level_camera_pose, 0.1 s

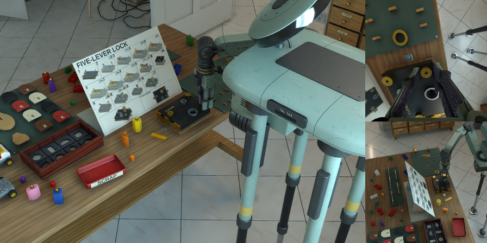R 85 1095 1491, 0 100 0, 51 0 -86, 31. Base. Camera 1960, 0 63 78, 100 0 0
R521774623500600500551500414031 B500500500

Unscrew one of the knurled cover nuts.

R521774623500600500555500416014
